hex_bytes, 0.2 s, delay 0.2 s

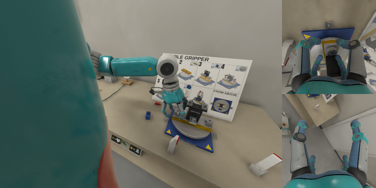R 406 -61 -280, 24 66 71, 97 -13 -20, 126, tips 0 -73 123, 72 0 123, 0 72 123, -72 0 123. L 154 295 310, 31 95 -4, -26 12 96, 56, tips 0 34 123, 35 0 123, 0 -35 124, -35 0 124. Base. Head 60 33. Camera 370, 0 54 84, 100 0 0

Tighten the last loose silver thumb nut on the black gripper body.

8008008008008008000008008008008008008008008008008008008007C18037E77EF87F7FAAC880082481E85980082A8007A682A7A780082A800800800800800
